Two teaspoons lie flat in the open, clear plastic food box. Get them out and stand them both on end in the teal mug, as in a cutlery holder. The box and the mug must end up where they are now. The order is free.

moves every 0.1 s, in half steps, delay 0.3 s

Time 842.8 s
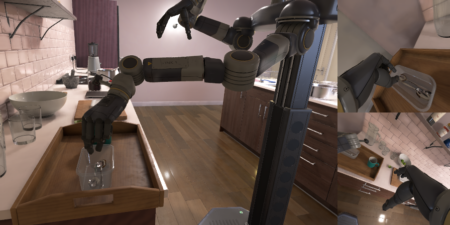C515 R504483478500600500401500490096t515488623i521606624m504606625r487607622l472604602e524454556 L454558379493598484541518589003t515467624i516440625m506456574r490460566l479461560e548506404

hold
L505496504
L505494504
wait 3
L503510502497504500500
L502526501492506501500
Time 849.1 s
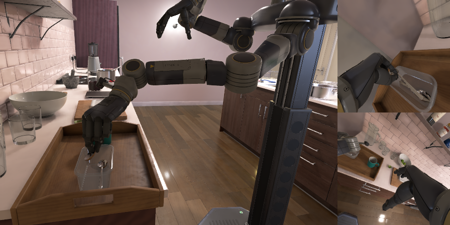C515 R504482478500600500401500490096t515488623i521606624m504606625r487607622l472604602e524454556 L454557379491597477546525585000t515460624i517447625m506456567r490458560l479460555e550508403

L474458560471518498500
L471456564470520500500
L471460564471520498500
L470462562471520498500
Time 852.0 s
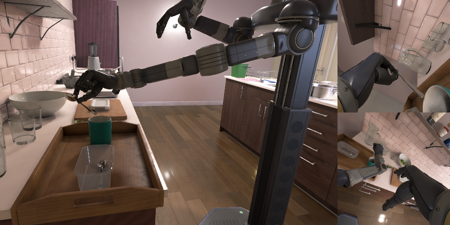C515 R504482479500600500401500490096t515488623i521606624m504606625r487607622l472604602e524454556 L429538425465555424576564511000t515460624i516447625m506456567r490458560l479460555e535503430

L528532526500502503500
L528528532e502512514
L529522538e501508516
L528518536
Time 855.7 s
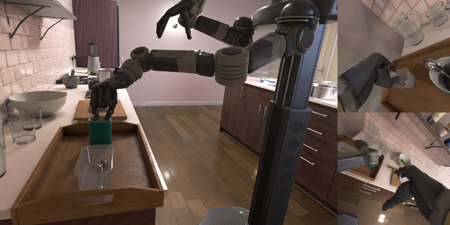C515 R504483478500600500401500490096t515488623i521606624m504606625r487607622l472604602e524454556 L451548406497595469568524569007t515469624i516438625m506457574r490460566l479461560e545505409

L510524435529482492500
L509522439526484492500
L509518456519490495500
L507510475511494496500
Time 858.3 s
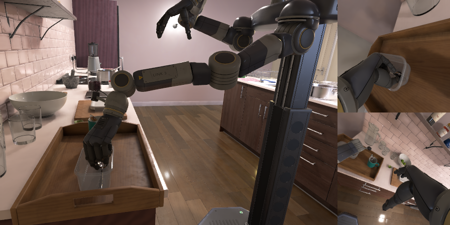C515 R504482478500600500401500490096t515488623i521606624m504606625r487607622l472604602e524454556 L454576393510599502552493585007t515469624i516438625m506457574r490460566l479461560e541508419

hold
Lt500501500
hold
hold
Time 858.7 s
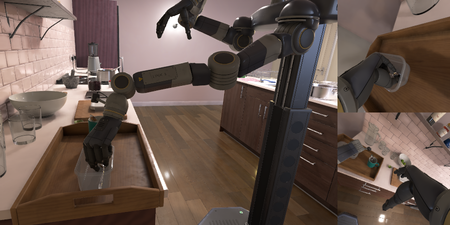C515 R504482478500600500401500490096t515488623i521606624m504606625r487607622l472604602e524454556 L454577393510599502552493585007t515469624i516438625m506457574r490460566l479461560e541508419

L505496504
hold
hold
L505500504
L505502504
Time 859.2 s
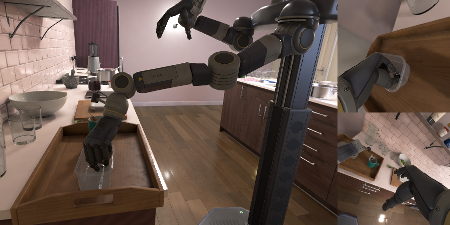C515 R504483478500600500401500490096t515488623i521606624m504606625r487607622l472604602e524454556 L454577393510599502552493585007t515469624i516438625m506457574r490460566l479461560e541508419

hold
hold
Lt500495500i500503500
L505498504
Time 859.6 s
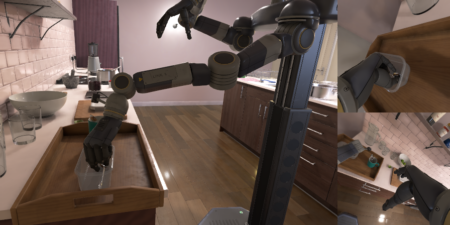C515 R504482478500600500401500490096t515488623i521606624m504606625r487607622l472604602e524454556 L454577393510599502552493585007t515469624i516438625m506457574r490460566l479461560e541508419

Li500504500
L504498501t500495500i500504500
L504496501i500504500
L504496501t500495500i500504500
Lt500499500i500501500
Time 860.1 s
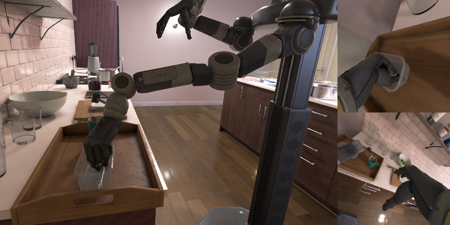C515 R504482479500600500401500490096t515488623i521606624m504606625r487607622l472604602e524454556 L454577393510599502552493585001t515465625i516442625m506457574r490460566l479461560e541509419

Lt501495498i501505498m500500499r500500499l500499498
Lt501493497i501506497m500500497r500500497l501500497
Lt501491497i501507498l501500497
Lm500500497r500500497l501499497
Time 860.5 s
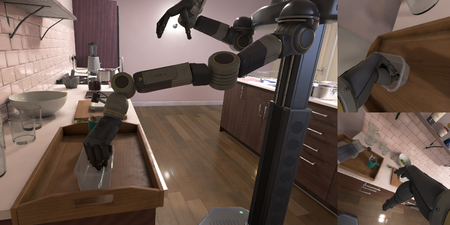C515 R504483478500600500401500490096t515488623i521606624m504606625r487607622l472604602e524454556 L454577393510599502552493585000t515463625i516443625m506457574r490460566l478461560e541508419

L503492502m500500497r500500497l501500497
L503486502m500500497l500500498
L504478501i501506498m500500497r500500497l500500498
L504470501
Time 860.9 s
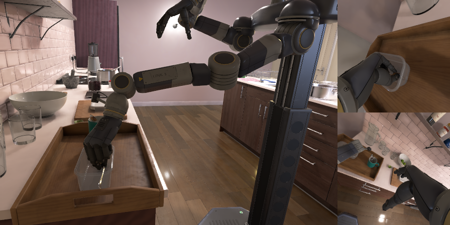C515 R504482478500600500401500490096t515488623i521606624m504606625r487607622l472604602e524454556 L454577393510599502552493585000t515461624i516445625m506457570r490460562l479460556e541508419

L503458502t501495498m500500497r500499498l500499498
L503448502
L503442502e499476484
L503444502m500499498r500499499l500499499e497474488
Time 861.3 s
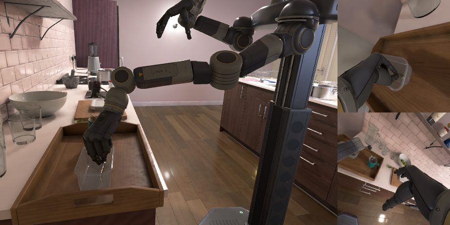C515 R504483478500600500401500490096t515488623i521606624m504606625r487607622l472604602e524454556 L454572393510599502552493585000t515460624i516445625m506456568r490460559l479460554e542508417

L502454501
L502468501
L503482502
hold
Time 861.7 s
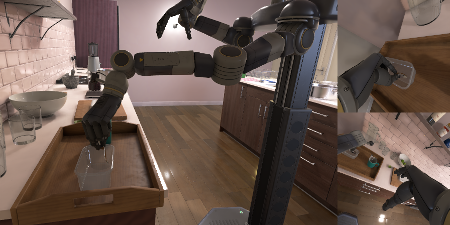C515 R504482478500600500401500490096t515488623i521606624m504606625r487607622l472604602e524454556 L453560393510599502552493585000t516460623i516446625m506455565r490458558l478459552e542503412

hold
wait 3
L500498503
hold
L503498502
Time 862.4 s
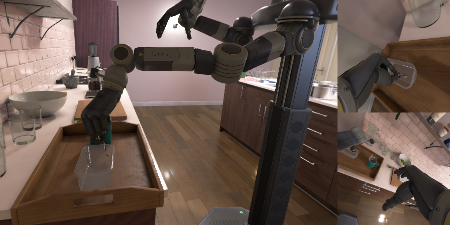C515 R504482478500600500401500490096t515488623i521606624m504606625r487607622l472604602e524454556 L453558393510599502552493585000t516460623i516446625m506455564r490458558l478459552e542502412

hold
hold
L496484522507496508500
L487470543515492514500
L479458557518490519500
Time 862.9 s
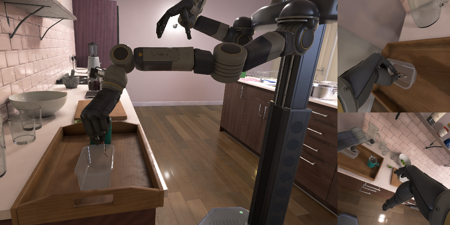C515 R504482478500600500401500490096t515488623i521606624m504606625r487607622l472604602e524454556 L453558393510599502552493585000t516460623i516446625m506455564r490458558l478459552e542502412

L475452569521488521500
L474452573523488523500
L472454572524488524500e493494510
L472458572524486524500e491494511
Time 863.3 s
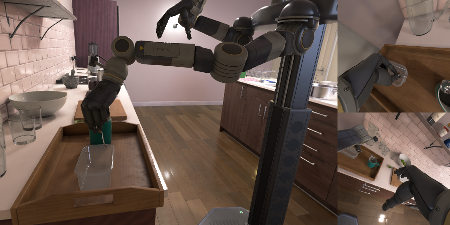C515 R504482478500600500401500490096t515488623i521606624m504606625r487607622l472604602e524454556 L448550405496599516546488588000t516460623i516446625m506455564r490458558l478459552e542502412

L472464572524486524500
L474470573524488524500
L474476573524488524500
L473482575524486524500
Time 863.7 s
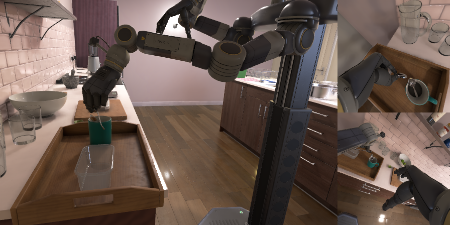C515 R504483478500600500401500490096t515488623i521606624m504606625r487607622l472604602e524454556 L440541421476592532540479589000t516460623i516446625m506455564r490458558l478459552e541502414

L474486573524486524500
L474488573524488524500e492514527
L473492568523488523500e492510527
L480492555517490518500e493508525
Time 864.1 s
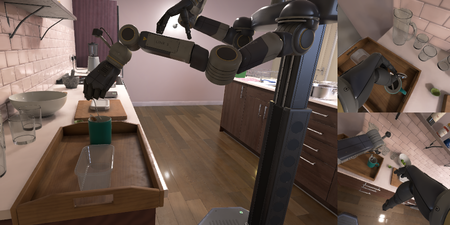C515 R504482478500600500401500490096t515488623i521606624m504606625r487607622l472604602e524454556 L432536438456578545536469588000t516460623i516446625m506455564r490458558l478459552e540505419

L489496537511494511500e494504518
L497496518505496506500
hold
hold
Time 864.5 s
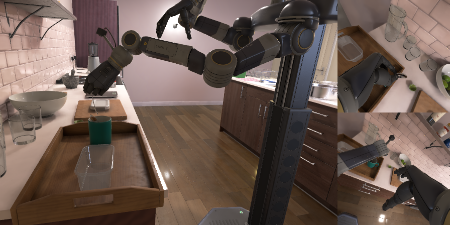C515 R504482479500600500401500490096t515488623i521606624m504606625r487607622l472604602e524454556 L427534450443565551534462586000t516460623i516446625m506455564r490458558l478459552e539508423

hold
Lt500496499i501506498r499499499
hold
L506506499
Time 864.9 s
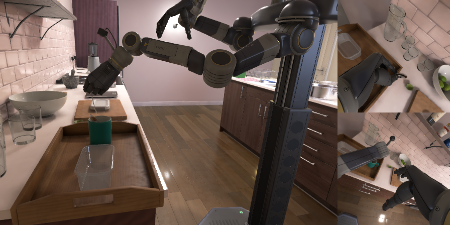C515 R504482478500600500401500490096t515488623i521606624m504606625r487607622l472604602e524454556 L427534450442564550534462586000t516460623i516446625m506455564r490458558l478459552e539508423

L513516493502500501500
L518526486
L522534481
L526538480502500501500
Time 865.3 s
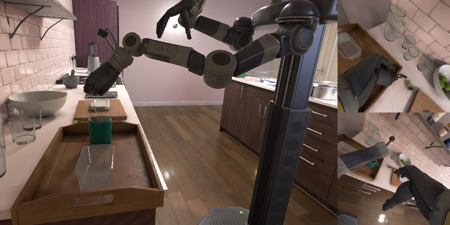C515 R504483479500600500401500490096t515488623i521606624m504606625r487607622l472604602e524454556 L428536450442564551534462586000t515461624i516447625m506455564r490458557l478459552e540509422

L530540478
L530536478
L530534478
L530532478
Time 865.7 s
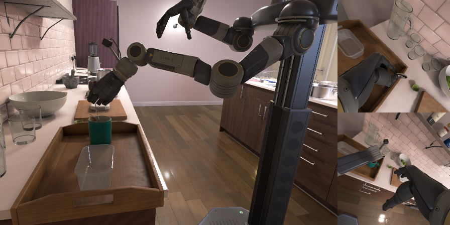C515 R504482478500600500401500490096t515488623i521606624m504606625r487607622l472604602e524454556 L433545445442563551534461586000t515461624i516447625m506455564r490458557l478459552e545517418

L530528478
L525522481
L518516486e514508488
L513512493
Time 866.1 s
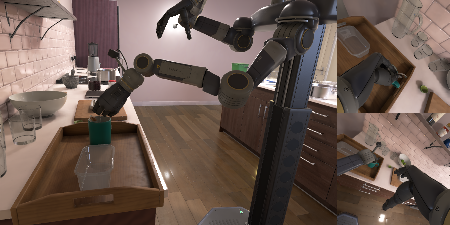C515 R504482479500600500401500490096t515488623i521606624m504606625r487607622l472604602e524454556 L439552440442563551534461586000t515461624i516447625m506455564r490458557l478459552e552523414

L509506495
L507504498
hold
hold
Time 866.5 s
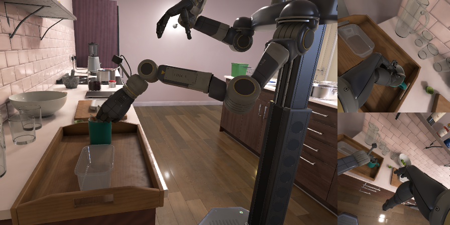C515 R504483478500600500401500490096t515488623i521606624m504606625r487607622l472604602e524454556 L441555437442563551534461586000t515461624i516447625m506455564r490458557l478459552e555525412

L503498502
hold
Lt500497499i500502499
L502496501t501500500i500501500
L502494501t500502500i500499500
L502494501t500503500i500497500
L503492502t500504500i500496500
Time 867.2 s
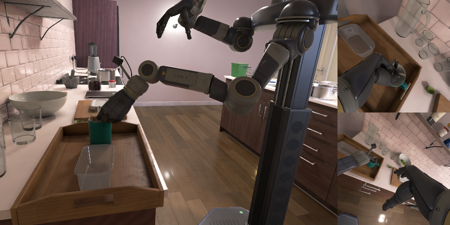C515 R504482478500600500401500490096t515488623i521606624m504606625r487607622l472604602e524454556 L442556437442563551534461586000t515461624i516446625m506455564r490458557l478459552e556526412

L503492502t500508500i499491500m500500502r500500502l500500502
L508480496t500511500i499488500m500502504r500502503l501502503
L516462489m500501503r501503504l501502503
L526442482t500506500i499494500m500502505r500502504l500501502
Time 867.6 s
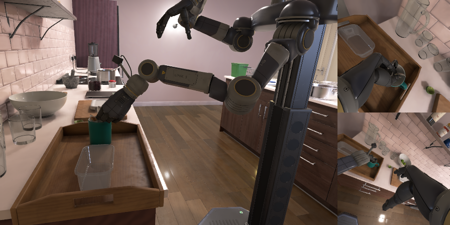C515 R504482478500600500401500490096t515488623i521606624m504606625r487607622l472604602e524454556 L442555437442563551534461586000t515464624i516444625m506455564r490458557l478459552e555525412

L540430478r500501503l500500502e516488469
L553428478i500499501m500501504l500500502e522490464
L565434487r500500502e529500469
L566446493m500500502r500500502l500500502e530504475
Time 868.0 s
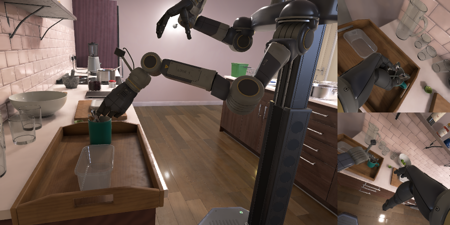C515 R504483479500600500401500490096t515488623i521606624m504606625r487607622l472604602e524454556 L446545434441563551534461586015t515475624i515432625m507457569r490460562l478461555e558524407

L559456495500502500500m500499502r500500502
L541470499l501500502
L519488502r500499501
L505498504m500499501
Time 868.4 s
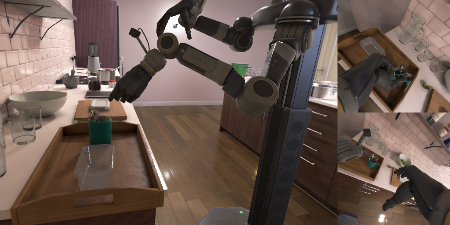C515 R504482478500600500401500490096t515488623i521606624m504606625r487607622l472604602e524454556 L459532430441563551534462586016t515475624i515431626m507458572r490460564l478461558e564525401

hold
hold
hold
hold
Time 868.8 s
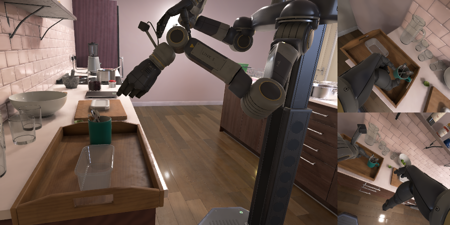C515 R504483478500600500401500490096t515488623i521606624m504606625r487607622l472604602e524454556 L463529430442563552534462586016t515475624i515431626m507457574r490460566l479461559e565525400

hold
hold
hold
hold
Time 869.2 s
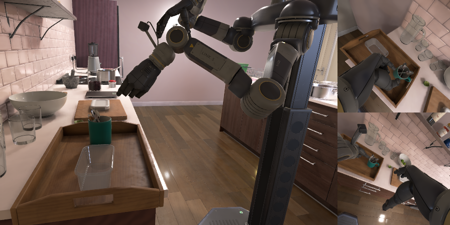C515 R504482478500600500401500490096t515488623i521606624m504606625r487607622l472604602e524454556 L463529430442563552534462586017t515475624i515431626m507457574r490460566l479461559e565525400

hold
hold
hold
hold
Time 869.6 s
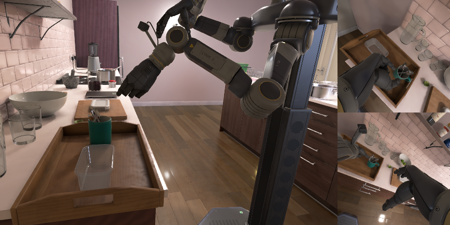C515 R504482478500600500401500490096t515488623i521606624m504606625r487607622l472604602e524454556 L463529430442563552534462586017t515475624i515431626m507457574r490460566l479461559e565525400

hold
hold
hold
hold
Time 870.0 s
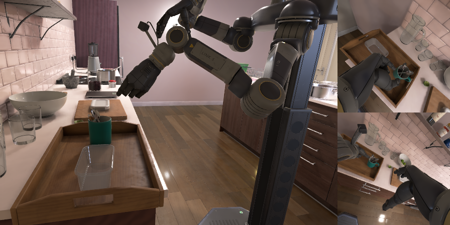C515 R504482478500600500401500490096t515488623i521606624m504606625r487607622l472604602e524454556 L463529430442563552534462586017t515475624i515431626m507457574r490460566l479461559e565525400

done
